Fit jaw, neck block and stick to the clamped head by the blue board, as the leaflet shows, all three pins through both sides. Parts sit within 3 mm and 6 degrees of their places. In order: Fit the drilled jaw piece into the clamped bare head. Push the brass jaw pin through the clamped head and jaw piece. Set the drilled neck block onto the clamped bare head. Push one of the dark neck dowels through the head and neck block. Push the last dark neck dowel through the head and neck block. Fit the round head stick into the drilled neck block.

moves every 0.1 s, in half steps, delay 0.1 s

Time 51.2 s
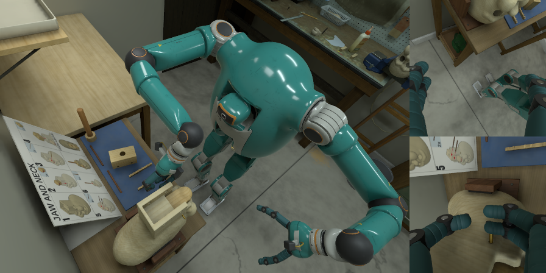C554 R492669316464588469568547556015t500483630i512515631m488515630e472615395 L579664284445580525493466594126t500575645i512426647m488426647e675639302

R484500518t500483501i500519502m500518502
R470500531t500482507i500525513m500524513
R461500544t500481514i500520515m500520515
R462500548505492503500t500487513
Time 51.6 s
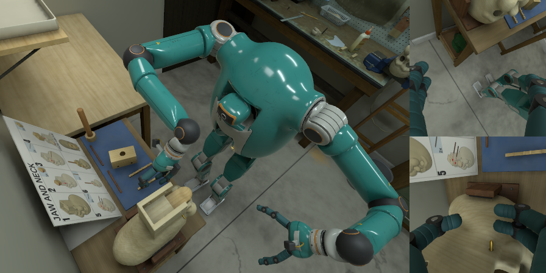C554 R489669320464588469568547556046t500469632i512532635m488531635e469615399 L579664284445580525493466594126t500575645i512426647m488426647e675639302

R469498546512480508500m500504505e476478540
R475498545517474511500
R475496543517472511500
R473496543517472511500t500499500
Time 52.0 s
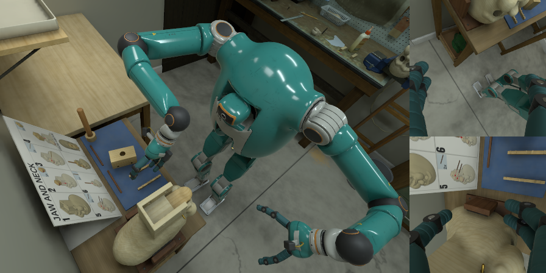C554 R482669330463589471558546567072t500455646i512544646m488544646e463611409 L579664284445580525493466594126t500575645i512426647m488426647e675639302

R473498545517470512500
R473500545517470512500
R473502543517470511500
R470504540517472511500
